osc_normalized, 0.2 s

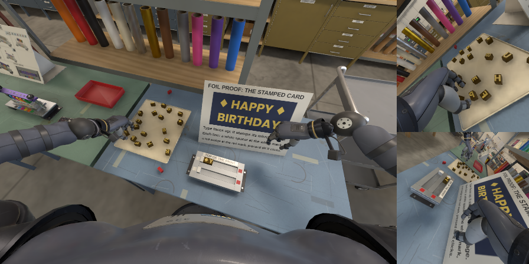R 400 -300 133, 1 5 -100, 34 94 5, 21, tips 15 22 125, 15 72 126, 7 43 74, -10 40 66, -21 39 59. L 474 340 71, 4 -2 -100, -94 35 -4, 21, tips 15 -21 124, 15 -72 126, 7 -44 74, -10 -40 66, -21 -39 59. Base. Camera 119 3 676, 52 2 -85, 3 -100 0

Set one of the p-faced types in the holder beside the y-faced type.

[0.000, 0.000, 0.000, 0.000, 0.000, 0.000, 0.56, 0.000, 0.000, 0.000, 0.000, 0.000, 0.000, 0.000, 0.000, 0.000, 0.000, 0.000, 0.000, 0.000, 0.000, 0.000, 0.005, 0.009, -0.058, 0.000, 0.000, 0.000, 0.56, 0.000, 0.000, 0.000, 0.000, 0.000, 0.000, 0.000, 0.000, 0.000, 0.000, 0.000, 0.000, 0.000, 0.000, 0.000, 0.000, 0.000, 0.000]
